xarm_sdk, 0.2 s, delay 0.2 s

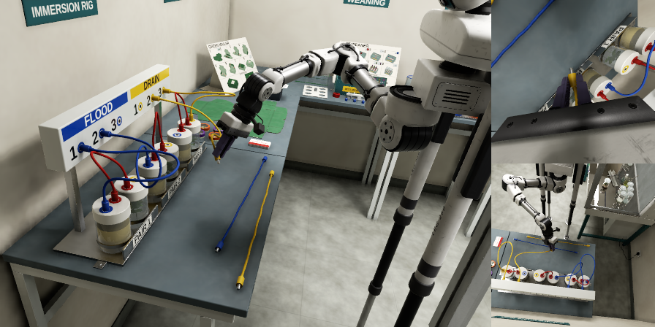R 734 46 179, 40 27 -88, 37 83 42, 14. Camera 484 960 668, 16 -86 -48, -97 -22 8
arm.set_servo_cartesian([733.6, 46.2, 178.6, 154.4, 13.3, 150.0])
arm.set_gripper_position(106)

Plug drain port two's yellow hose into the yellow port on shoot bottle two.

arm.set_servo_cartesian([853.8, -9.5, 192.2, 165.7, 45.4, 166.6])
arm.set_gripper_position(0)
